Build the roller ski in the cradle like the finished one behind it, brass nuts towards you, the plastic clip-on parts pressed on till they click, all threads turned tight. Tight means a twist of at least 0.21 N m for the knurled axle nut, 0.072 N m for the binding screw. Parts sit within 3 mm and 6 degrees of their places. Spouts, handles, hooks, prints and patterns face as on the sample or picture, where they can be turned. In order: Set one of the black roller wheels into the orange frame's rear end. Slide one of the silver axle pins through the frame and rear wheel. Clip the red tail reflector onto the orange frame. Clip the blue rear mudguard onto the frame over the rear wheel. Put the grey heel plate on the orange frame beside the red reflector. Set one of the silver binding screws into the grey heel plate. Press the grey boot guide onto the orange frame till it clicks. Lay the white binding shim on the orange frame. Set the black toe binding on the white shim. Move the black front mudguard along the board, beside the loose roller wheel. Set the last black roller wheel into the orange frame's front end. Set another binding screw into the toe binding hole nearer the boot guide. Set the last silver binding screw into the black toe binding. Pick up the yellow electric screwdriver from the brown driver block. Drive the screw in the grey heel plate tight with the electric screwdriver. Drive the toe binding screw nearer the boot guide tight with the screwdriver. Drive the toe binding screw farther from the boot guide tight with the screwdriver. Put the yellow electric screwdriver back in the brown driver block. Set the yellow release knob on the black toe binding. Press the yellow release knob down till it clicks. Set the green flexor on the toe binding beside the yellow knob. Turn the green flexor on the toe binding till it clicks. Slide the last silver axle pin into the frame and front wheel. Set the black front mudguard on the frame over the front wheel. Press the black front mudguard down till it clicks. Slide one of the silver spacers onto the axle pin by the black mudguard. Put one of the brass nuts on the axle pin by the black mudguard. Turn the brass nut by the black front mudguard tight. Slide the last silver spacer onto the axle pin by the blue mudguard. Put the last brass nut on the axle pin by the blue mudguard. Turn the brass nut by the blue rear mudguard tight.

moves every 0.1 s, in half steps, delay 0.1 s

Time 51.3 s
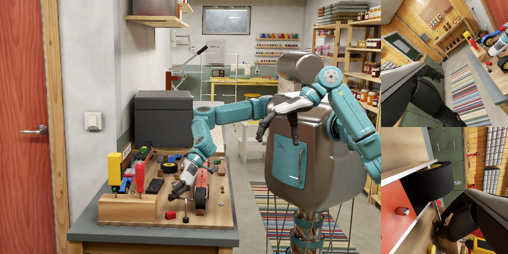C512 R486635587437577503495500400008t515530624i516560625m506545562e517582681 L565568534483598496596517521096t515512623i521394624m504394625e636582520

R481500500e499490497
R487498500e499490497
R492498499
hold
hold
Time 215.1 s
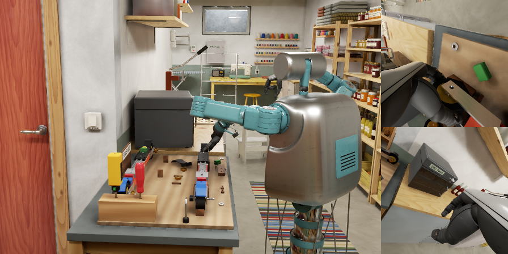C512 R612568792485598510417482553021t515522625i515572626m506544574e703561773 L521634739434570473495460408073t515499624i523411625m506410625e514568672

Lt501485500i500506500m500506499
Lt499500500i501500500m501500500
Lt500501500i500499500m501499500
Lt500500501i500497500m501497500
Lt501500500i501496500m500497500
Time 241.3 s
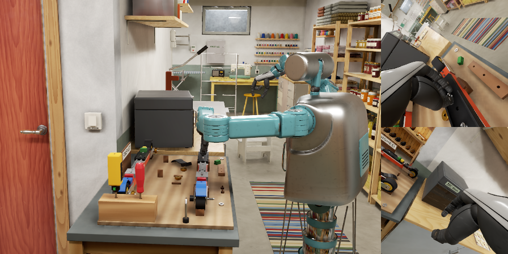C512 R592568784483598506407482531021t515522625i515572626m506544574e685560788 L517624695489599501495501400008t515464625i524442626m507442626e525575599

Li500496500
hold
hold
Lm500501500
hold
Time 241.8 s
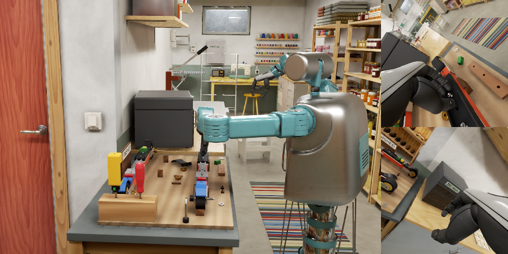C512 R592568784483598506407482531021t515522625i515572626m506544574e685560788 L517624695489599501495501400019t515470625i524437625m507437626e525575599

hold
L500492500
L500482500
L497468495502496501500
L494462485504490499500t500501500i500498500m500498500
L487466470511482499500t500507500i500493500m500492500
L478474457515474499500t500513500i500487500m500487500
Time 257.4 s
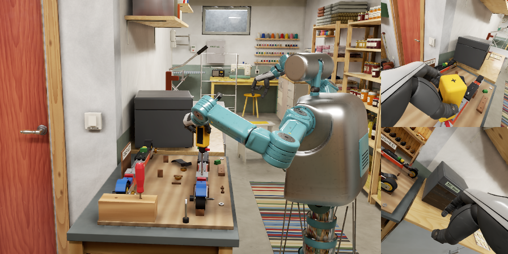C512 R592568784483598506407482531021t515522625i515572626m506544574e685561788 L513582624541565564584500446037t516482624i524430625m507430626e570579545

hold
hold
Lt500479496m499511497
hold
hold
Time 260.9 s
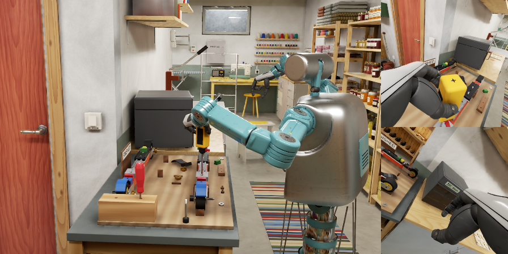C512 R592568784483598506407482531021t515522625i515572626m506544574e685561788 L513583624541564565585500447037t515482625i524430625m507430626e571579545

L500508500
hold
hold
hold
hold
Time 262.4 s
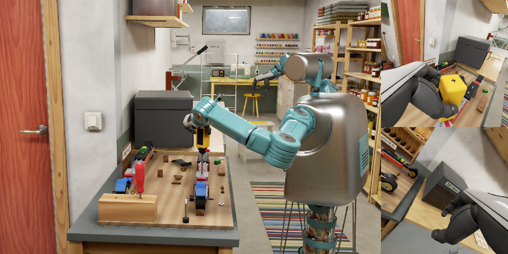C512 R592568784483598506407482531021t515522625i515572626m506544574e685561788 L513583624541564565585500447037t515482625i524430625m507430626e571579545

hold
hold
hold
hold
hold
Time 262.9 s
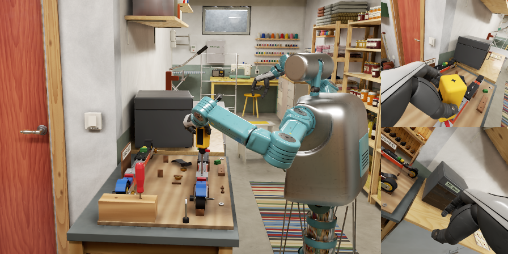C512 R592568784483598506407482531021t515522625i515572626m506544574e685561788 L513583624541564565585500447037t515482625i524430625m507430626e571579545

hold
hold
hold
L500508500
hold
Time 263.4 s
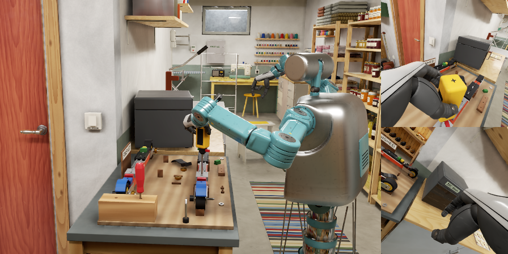C512 R592568784483598506407482531021t515522625i515572626m506544574e685561788 L513583624541564565585500447037t515482625i524430625m507430626e571579545

hold
hold
hold
hold
hold
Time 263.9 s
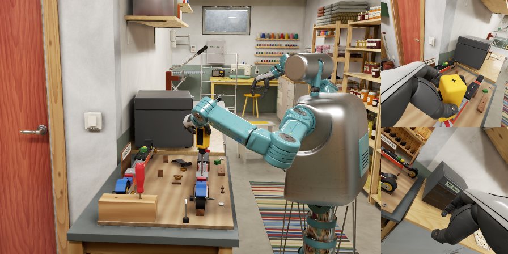C512 R592568784483598506407482531021t515522625i515572626m506544574e685561788 L513583624541564565585500447037t515482625i524430625m507430626e571579545

hold
hold
hold
hold
hold
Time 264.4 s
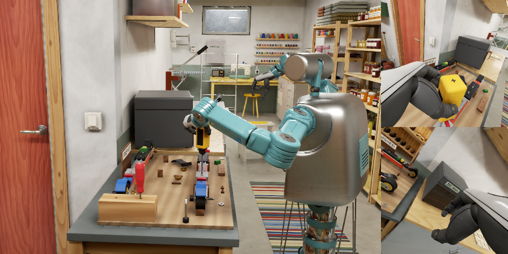C512 R592568784483598506407482531021t515522625i515572626m506544574e685561788 L513584624541564565585500447037t515482625i524430625m507430626e571579545

hold
hold
hold
L502506501m499509497
hold
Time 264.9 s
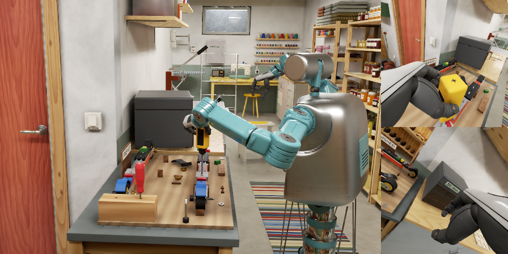C512 R592568784483598506407482531021t515522625i515572626m506544574e685561788 L512584624540565565585500447037t517483625i524431625m507432625e571579545

hold
hold
L502506501t495478495m500508499
hold
hold
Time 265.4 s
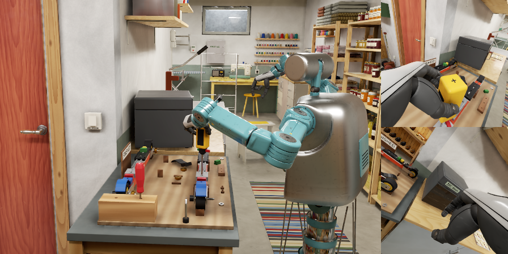C512 R592568784483598506407482531021t515522625i515572626m506544574e685561788 L513584624540564565585500447037t516483625i524431625m506431626e571579545

hold
hold
hold
hold
L502504501
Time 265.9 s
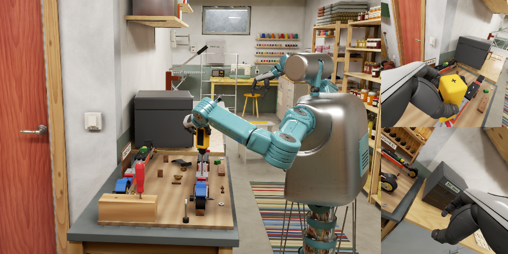C512 R592568784483598506407482531021t515522625i515572626m506544574e685561788 L512584624540564565585500447037t516483625i524431625m506431626e571579545

L502502501
L501498503
L501496503
Le492508506
L500498500
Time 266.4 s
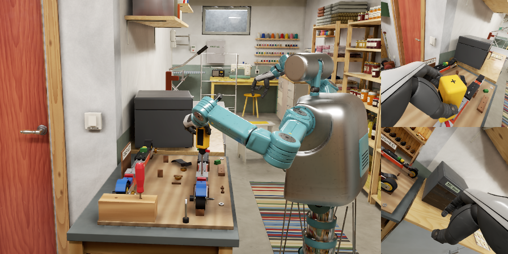C512 R592568784483598506407482531021t515522625i515572626m506544574e685561788 L513583624541565564585499447037t514482625i524431625m506431626e571579545

hold
hold
L500500500
L500504500
L500506500
L500508500500502500500
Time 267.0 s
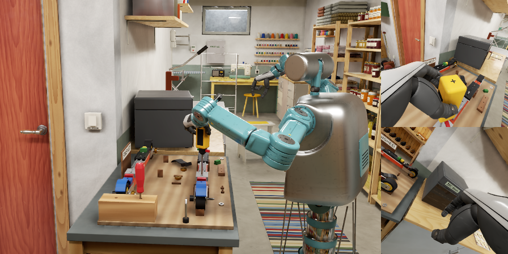C512 R592568784483598506407482531021t515522625i515572626m506544574e685561788 L513583624541565564585499447037t514482625i524431625m506431626e571581545

hold
hold
hold
hold
L500508500
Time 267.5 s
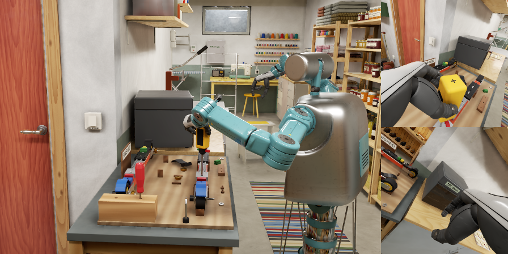C512 R592568784483598506407482531021t515522625i515572626m506544574e685561788 L513584624541564565585500447037t515482625i524431625m506431626e571581545

hold
hold
hold
Lt494478495m500508498
L502508501
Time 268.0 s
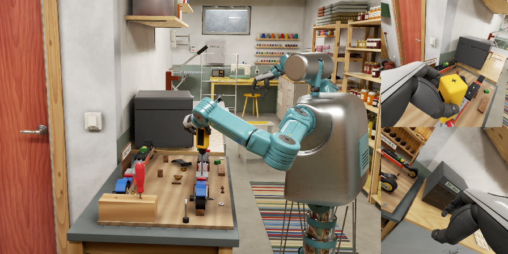C512 R592568784483598506407482531021t515522625i515572626m506544574e685561788 L512584624540564565585500448037t517483625i524431625m506432626e571581545

hold
hold
hold
hold
hold
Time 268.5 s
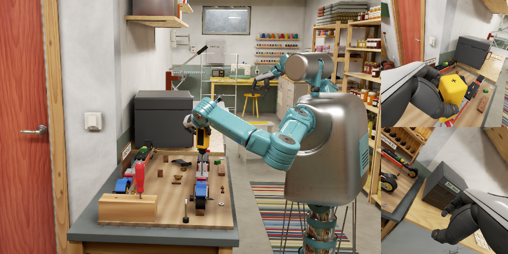C512 R592568784483598506407482531021t515522625i515572626m506544574e685561788 L513584624541564565585500447037t516483625i524431625m507431626e571581545

hold
L502506501t493478495
L502502501
L502498501
L500496500
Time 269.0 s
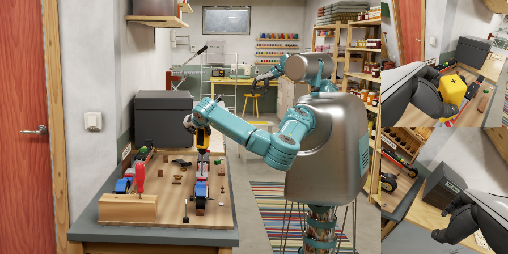C512 R592568784483598506407482531021t515522625i515572626m506544574e685561788 L513583624541565565585500447037t514483625i524431625m506431626e571581545

hold
hold
L500500500
L499504502
L499506502
L500508500t498479495
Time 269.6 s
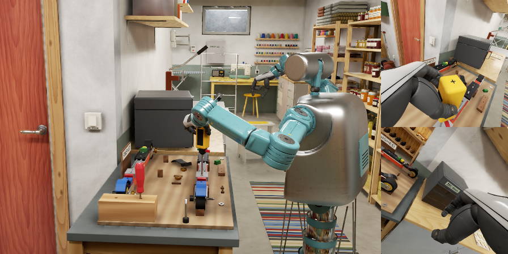C512 R592568784483598506407482531021t515522625i515572626m506544574e685561788 L513583624541565564585499447037t513482625i524431625m506431626e570580546

L500508500
L500508500500502500500
hold
hold
hold
L500508500
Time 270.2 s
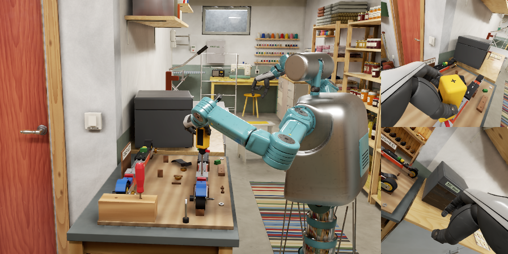C512 R592568784483598506407482531021t515522625i515572626m506544574e685561788 L513584624541564564584499446037t514482625i524431625m507431626e571580545

hold
hold
L500510500
hold
hold
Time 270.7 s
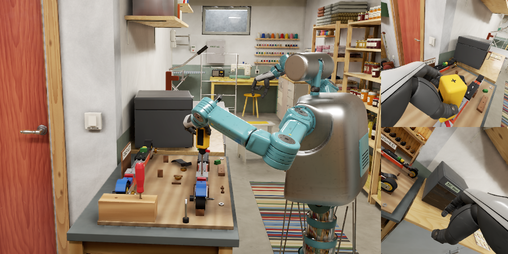C512 R592568784483598506407482531021t515522625i515572626m506544574e685561788 L513584624541564565585500447037t515482625i524431625m507431626e571580545

hold
L502510501
L502510501
Lt492478495i500508499m500507499
hold
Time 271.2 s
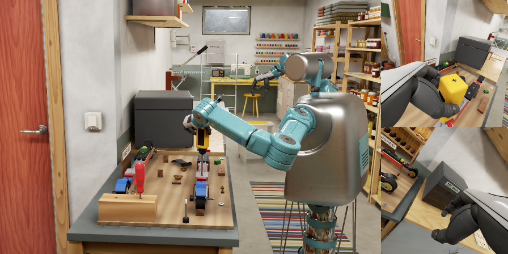C512 R592568784483598506407482531021t515522625i515572626m506544574e685561788 L512584624540564565585500448037t518483625i524431625m506432625e571581545

L502506501
L504502501
L504498501
L502494501
hold
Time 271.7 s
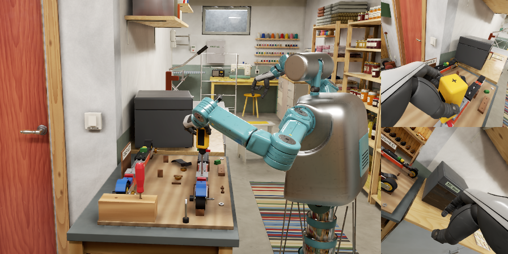C512 R592568784483598506407482531021t515522625i515572626m506544574e685561788 L512584624540565565585500448037t517483625i524430625m506432625e571581545

hold
L502496501500506500500
hold
hold
L502496501500500500500
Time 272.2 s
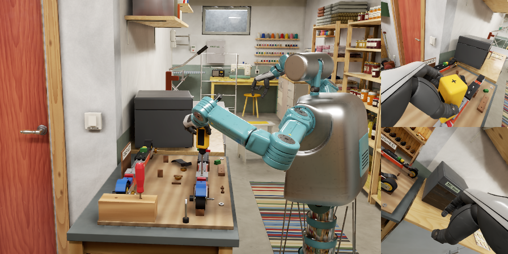C512 R592568784483598506407482531021t515522625i515572626m506544574e685561788 L513583624541565564585499447037t515483625i524430625m506432626e571580545

L502496501500496500500
L503496499502490501500
L503496499502486501500
L503496497500482500500
L503496497500480500500
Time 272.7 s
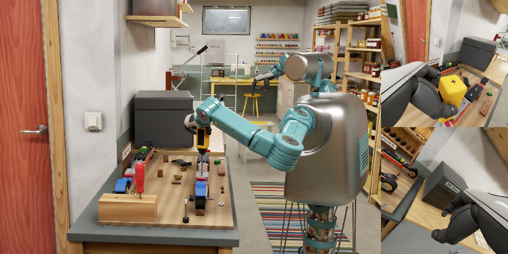C512 R592568784483598506407482531021t515522625i515572626m506544574e685561788 L513583624535565568589499454037t513483625i524430626m506431626e574581544

L503496499500480500500
L503496499502480501500t499479495m500510496
L503496499502484501500
L501496498501490503500t502480496m500511496
L500494500499496502500
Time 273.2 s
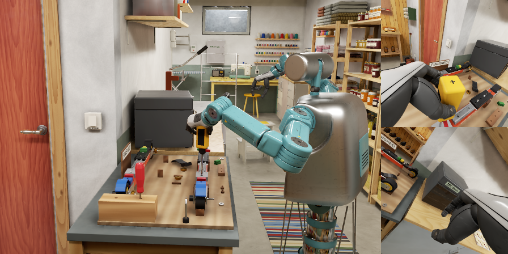C512 R592568784483598506407482531021t515522625i515572626m506544574e685561788 L513583624523564573596499471037t510481624i524430626m506429627e580582543

L500494500t505481497m500513496
L500490500
L500490500t506481497m499513496
hold
L500498500500498500500t506480496
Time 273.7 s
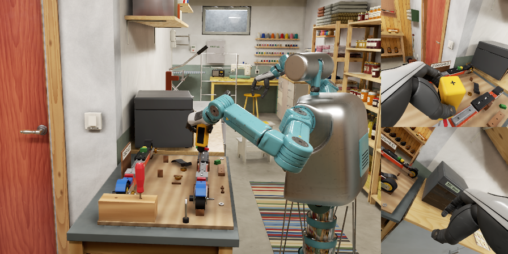C512 R592568784483598506407482531021t515522625i515572626m506544574e685561788 L513581624521565573596499473037t510481624i525431626m507429627e579581543

hold
Lt506480496i498509498
hold
L501496503
L500488506500502500500
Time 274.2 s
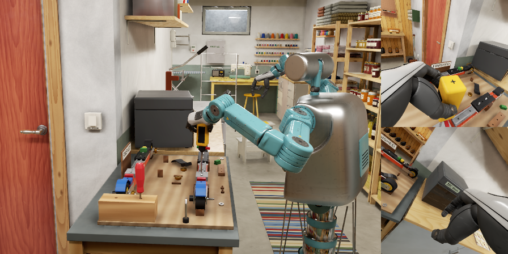C512 R592568784483598506407482531021t515522625i515572626m506544574e685561788 L513581624520565573597499474037t513482624i524430626m507430627e580581543

L500484525500506500500
L501482555500512500500
L502484583500520500500
L500490601500524500500
L501494608500526500500
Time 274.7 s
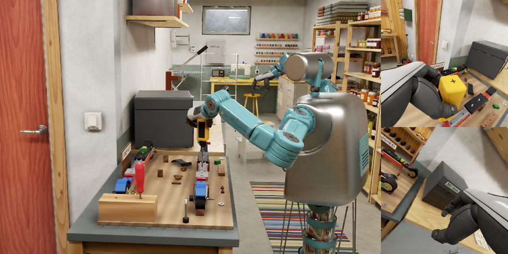C512 R592568784483598506407482531021t515522625i515572626m506544574e685561788 L513577634527565571594499465037t513482625i524430626m507430627e571577545

L501494606500524500500t504479495i498510497m500511496
L504494598500522500500
L502496591500522500500
L503496587501520498500
L502494585500520500500
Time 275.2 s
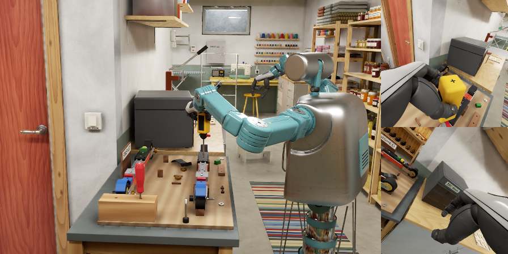C512 R592568784483598506407482531021t515522625i515572626m506544574e685561788 L514576661542565563584499446037t514482624i524430625m507430627e550570558

Re498500499 L502498578500518500500e449476559
L501502568500516500500
L501506547502510501500
L500510525500506500500
L499508508
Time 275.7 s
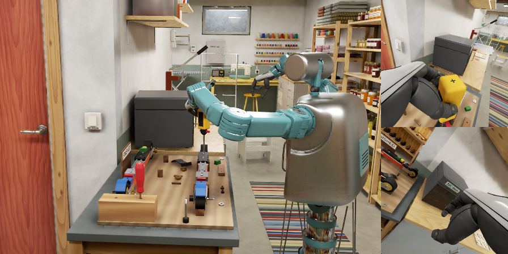C512 R592568784483598506407482531021t515522625i515572626m506544574e685561788 L515577679552565556574498433037t514482624i524430625m507430627e537565572

hold
hold
hold
L500500500
L498502499t504479496
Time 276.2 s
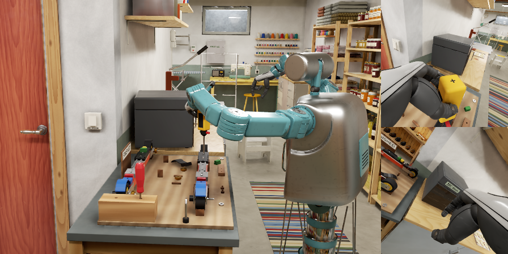C512 R592568784483598506407482531021t515522625i515572626m506544574e685561788 L515578681552565555574498433037t514482624i524430625m507430627e537565573

L497506501
L496508501
L497510501
L497510501
L500506500
